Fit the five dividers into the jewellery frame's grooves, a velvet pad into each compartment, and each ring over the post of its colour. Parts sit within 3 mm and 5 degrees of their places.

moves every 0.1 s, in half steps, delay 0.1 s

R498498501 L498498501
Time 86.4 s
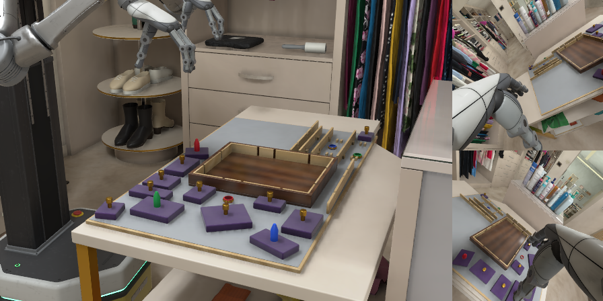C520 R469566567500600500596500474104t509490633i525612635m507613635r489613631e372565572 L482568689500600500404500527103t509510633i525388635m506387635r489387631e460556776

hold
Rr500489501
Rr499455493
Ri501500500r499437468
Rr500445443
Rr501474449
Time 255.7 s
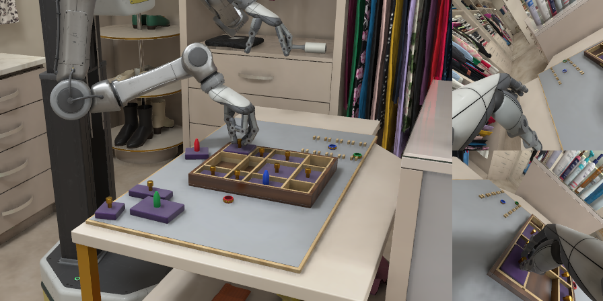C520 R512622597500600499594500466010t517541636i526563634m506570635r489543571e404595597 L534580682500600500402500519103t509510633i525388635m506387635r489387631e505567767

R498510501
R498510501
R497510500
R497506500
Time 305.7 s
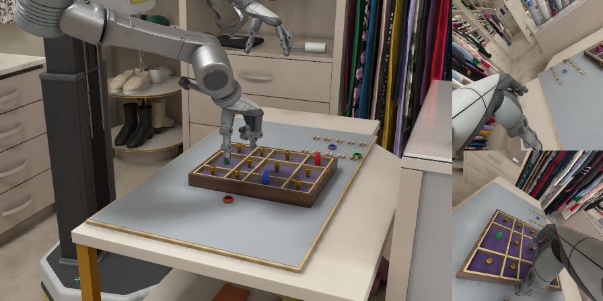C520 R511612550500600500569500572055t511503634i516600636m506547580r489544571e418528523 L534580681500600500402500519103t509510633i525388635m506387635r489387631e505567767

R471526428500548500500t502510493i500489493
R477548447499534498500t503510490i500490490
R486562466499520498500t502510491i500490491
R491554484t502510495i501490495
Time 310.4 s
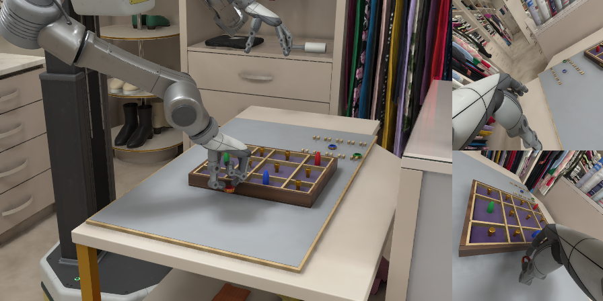C520 R507627537500600500589500545006t517535622i519567624m507547570r489545562e410532525 L534580681500600500402500519103t509510633i525388635m506387635r489387631e505567767

R580448564
R593466572
R599478577
R600488579
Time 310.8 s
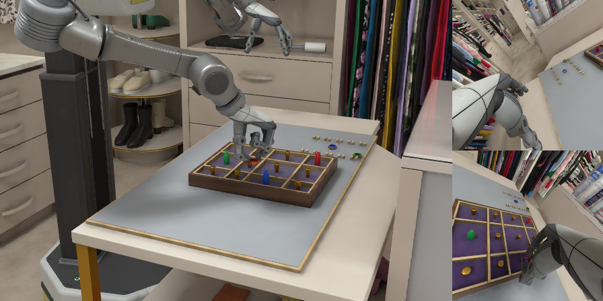C520 R522616549500600500589500545006t517535622i519567624m507548568r489546560e419536526 L534580681500600500402500519103t509510633i525388635m506387635r489387631e505567767

R600494579
R598500580
R597502578
R586504569
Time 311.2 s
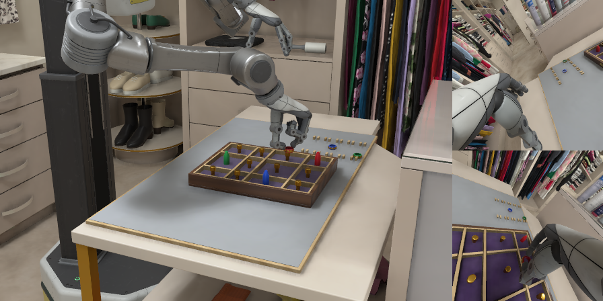C520 R544615565499600500589501545006t517535622i519567624m507548568r489546560e438548534 L534580681500600500402500519103t509510633i525388635m506387635r489387631e505567766

R571508558
R544514538
R522516521
R509512509
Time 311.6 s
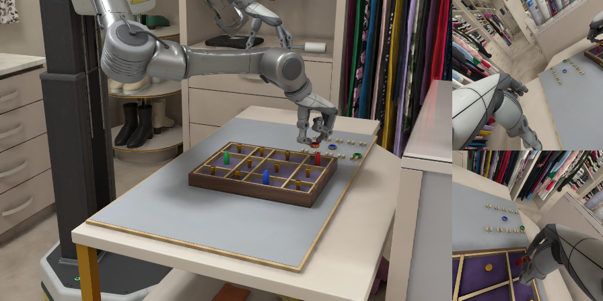C520 R559618576499600500589501546006t517535622i519567624m507548568r489546560e453555543 L534580681500600500402500519103t509510633i525388635m506387635r489387631e505567766

R502506503
hold
hold
hold
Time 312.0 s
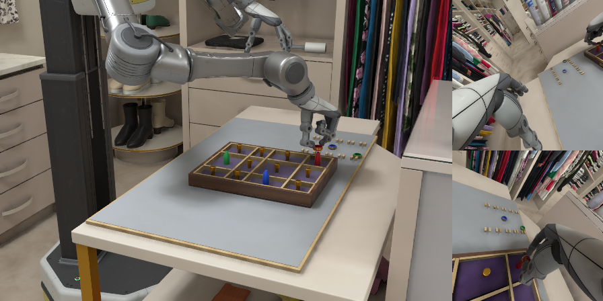C520 R561620577500600500589500545006t517535622i519567624m507548568r489546560e455556544 L534580681500600500402500519103t509510633i525388635m506387635r489387631e505567766

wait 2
R500502503
R500506503
R500510503
R498514501
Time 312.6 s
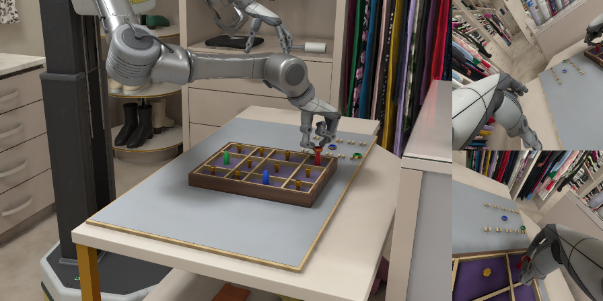C520 R561621578500600500589500545006t517535622i519567624m507548568r489546560e455556545 L534580681500600500402500519103t509510633i525388635m506387635r489387631e505567767

R498518501
R498520501
R498522501
R498522501
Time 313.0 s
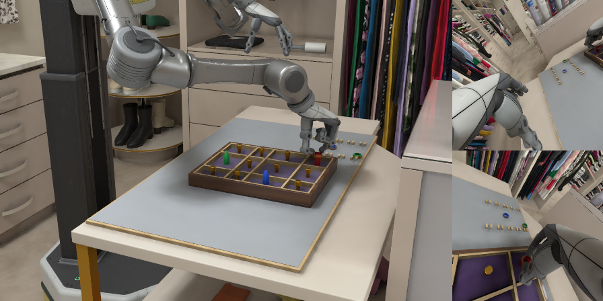C520 R561625578500600500589500545006t517535622i519567624m507548568r489546560e455558546 L534580681500600500402500519103t509510633i525388635m506387635r489387631e505567766

R498518501
R498512501
R498508501
hold
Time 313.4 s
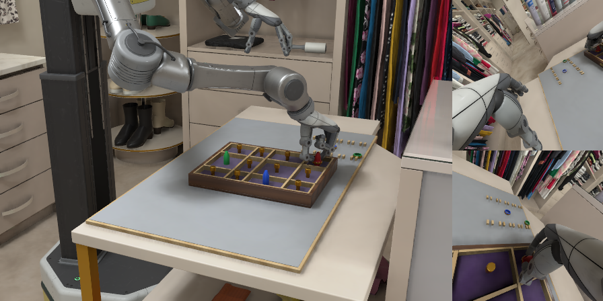C520 R561629578500600500589500545006t517535622i519567624m507548568r489546560e455560547 L534580681500600500402500519103t509510633i525388635m506387635r489387631e505567766

R498500501
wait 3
Rt500504499i500496498
Rt500501500i500499500
Rt500499500i500501500
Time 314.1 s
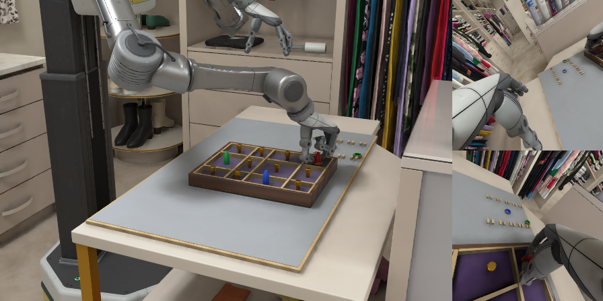C520 R561630577500600500589500545006t517535622i519567624m507548568r489546560e455560548 L534580681500600500402500519103t509510633i525388635m506387635r489387631e505567766

hold
Rt500498500i500502500
Rt499497500i499503500m500499504r500499504
Ri499502500m500499506r500498506
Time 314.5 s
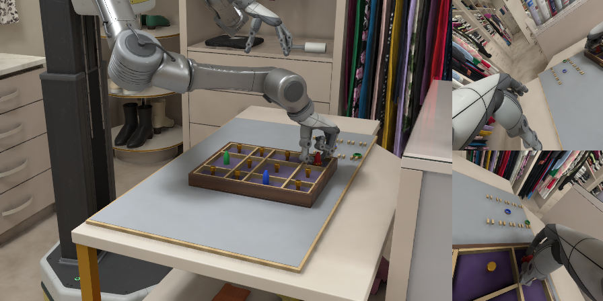C520 R561630577500600500589500545008t517534622i519568624m507548568r489546560e455560548 L534580681500600500402500519103t509510633i525388635m506387635r489387631e505567766

Rm500500506r500497507
Rm500500507r500499506
Rm500500506r500500505
hold
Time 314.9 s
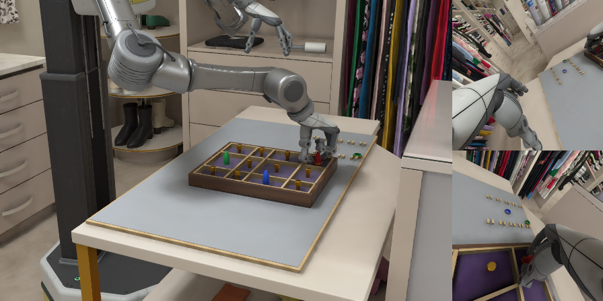C520 R561630577500600500589500545011t517532623i518570624m507547575r489543568e455560548 L534580681500600500402500519103t509510633i525388635m506387635r489387631e505567766

Rr500500502
Rm500500501r500500501
hold
R498486501
R498466501
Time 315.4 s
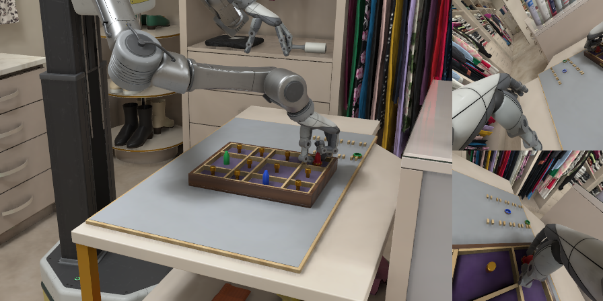C520 R561630578500600500589500545011t517532623i518570624m507547580r489543571e455560548 L534580681500600500402500519103t509510633i525388635m506387635r489387631e505567766

R500450507
R503450515
R512458538500504500500
R524470569500508500500
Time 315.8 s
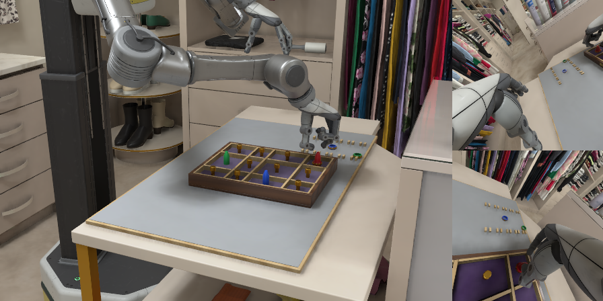C520 R562621579500600500589500545011t517532623i518570624m507547580r489543571e455557546 L534580681500600500402500519103t509510633i525388635m506387635r489387631e505567766

R536482595500510500500
R542490610500512500500
R542498615500514500500
R541504613500514500500
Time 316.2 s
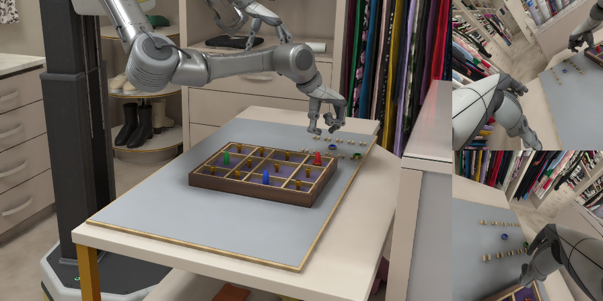C520 R569618599500600500593500538011t517532623i518570624m507547580r489543571e463563555 L534580681500600500402500519103t509510633i525388635m506387635r489387631e505567766

R536516602499512498500
R529528582499510498500
R519534555
R508532529
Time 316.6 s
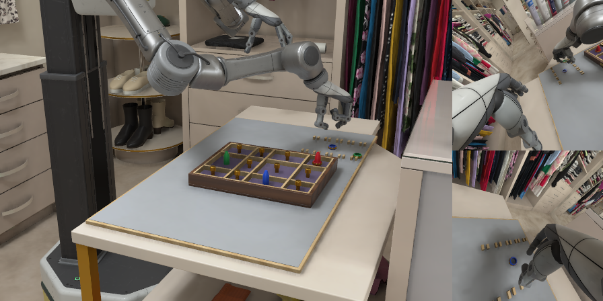C520 R577622618499600500595501530011t517532623i518570624m507547580r489543571e473569572 L534580682500600500402500519103t509510633i525388635m506387635r489387631e505567766

R501524509
R498514501
R497506500500502500500
hold
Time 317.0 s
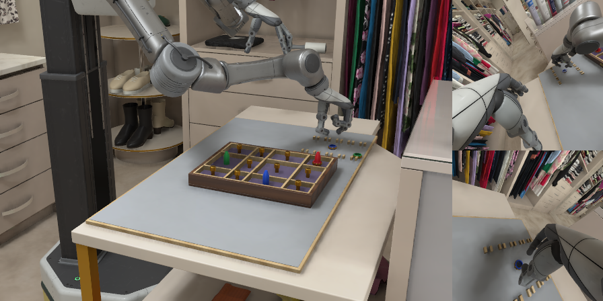C520 R578627621500600500595500530011t517532623i518570624m507547580r489543571e474571576 L534580682500600500402500519103t509510633i525388635m506387635r489387631e505567766

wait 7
R499498498
hold
hold
hold
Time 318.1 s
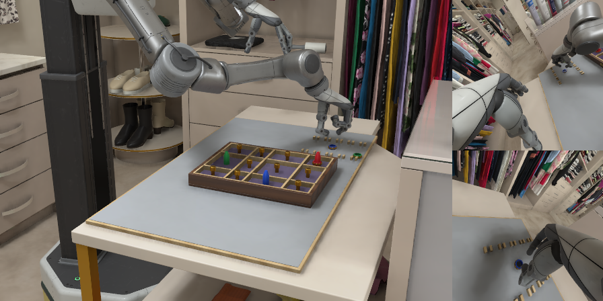C520 R578627620500600500596500529011t517532623i518570624m507547580r489543571e474572577 L534580682500600500402500519103t509510633i525388635m506387635r489387631e505567766

R497516502
R496534505
R496542505
R498534504
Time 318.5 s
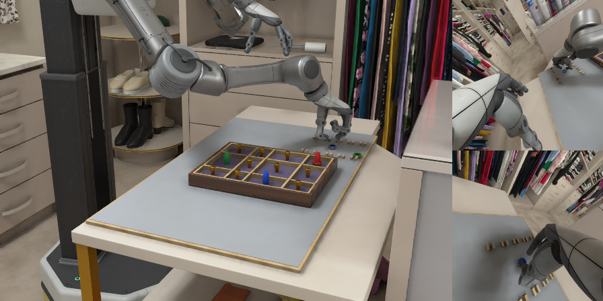C520 R578632621499600500596501529011t517532623i518570624m507547580r489543571e473573578 L534580682500600500402500519103t509510633i525388635m506387635r489387631e505567766

R498518501
hold
R497498500
hold
